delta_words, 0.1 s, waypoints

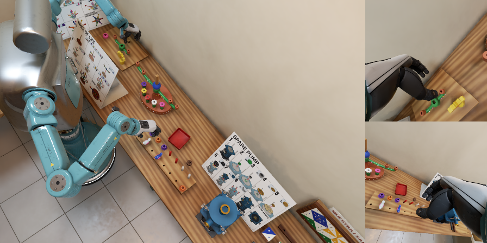R -39 1163 520, 0 100 0, 95 0 31, 34, tips 15 22 124, 21 71 125, 4 71 126. L -166 1337 1187, -16 99 2, -83 -13 -54, 52, tips 15 -13 124, 21 -81 125, 4 -80 126. Base. Camera 1532, 9 89 45, 100 -10 0

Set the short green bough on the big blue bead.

R right 0 ccw 1 open 1t500500500i500499500m500500500 L left 46 down 32 away 53 tipaway 6 ccw 11 tipleft 3 open 1t500500500i500500500m500499500 B500499500
